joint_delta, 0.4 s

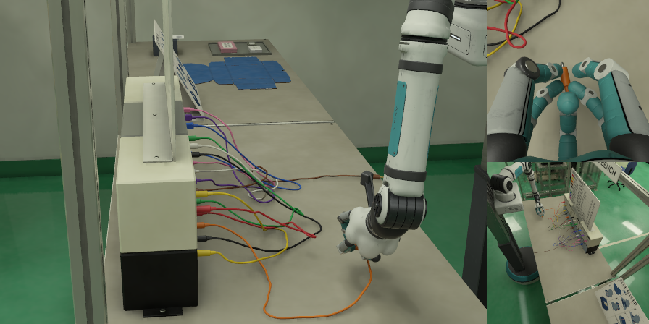R joints -54 82 86 -33 59 -45, 352 201 58, 3 -76 -65, -61 50 -61, 20, tips 0 -24 147, 23 -8 147, 5 6 142, 13 -17 93, -12 -6 145. Torso joints 970. Base. Camera 748 1464 716, -12 -93 -35, -99 13 0

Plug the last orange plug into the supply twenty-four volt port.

R501547452500501499485t500500500i500500500m492492493r500500500l510507493 B500500500
